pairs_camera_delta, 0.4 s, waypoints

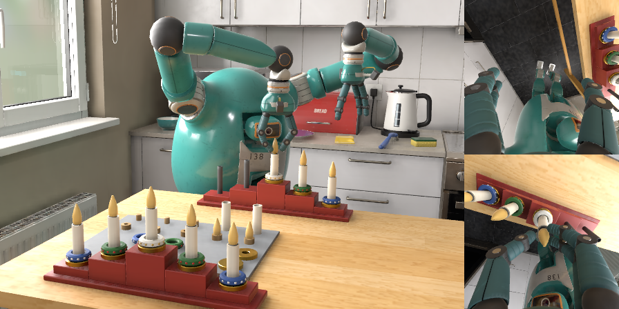R 121 -24 1552, -2 98 21, -100 -1 -5, 18, tips 0 -18 146, 12 17 147, -12 17 147. L 359 -125 1715, 0 98 19, -66 14 -74, 126, tips 0 75 145, 12 -74 147, -12 -74 147. Base. Camera 467, 1 -98 -20

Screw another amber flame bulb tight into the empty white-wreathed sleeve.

R: position x=-2 y=-1 z=+1 rotation rx=+0.5 ry=-51.8 rz=-11.0 grip=-1 thumb thumb_x=+0 thumb_y=+0 thumb_z=+0 index index_x=+0 index_y=+0 index_z=+0 middle middle_x=+0 middle_y=+0 middle_z=+0 | L: position x=+0 y=+0 z=-1 | base forward=+0 left=+0 turn_left=+0.0
